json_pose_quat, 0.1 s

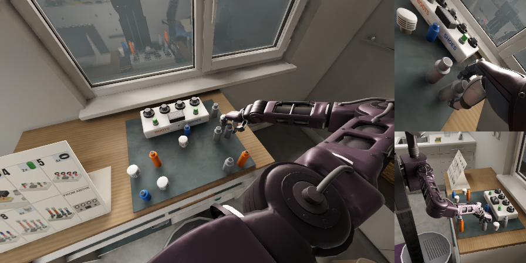R 377 -434 74, 0 0 -100, 100 0 0, 47, tips 12 10 105, 20 72 106, 5 67 106, -8 34 56, -18 33 50. Base. Head -37 51. Camera 131 -58 593, 49 -37 -79, -60 -80 0
{"arm": {"position": [0.377, -0.434, 0.074], "rotation": [0.000, -0.708, -0.706, 0.000], "gripper": 0.047, "thumb": [0.012, 0.010, 0.105], "index": [0.020, 0.072, 0.106], "middle": [0.005, 0.067, 0.106], "ring": [-0.008, 0.034, 0.056], "little": [-0.018, 0.033, 0.050]}, "base": [0.000, 0.000, 0.000], "head": [-0.644, 0.896]}

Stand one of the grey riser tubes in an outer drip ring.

{"arm": {"position": [0.377, -0.433, 0.075], "gripper": 0.040, "thumb": [0.012, 0.014, 0.105], "index": [0.020, 0.069, 0.106], "middle": [0.005, 0.062, 0.106], "ring": [-0.008, 0.034, 0.055], "little": [-0.017, 0.033, 0.049]}}
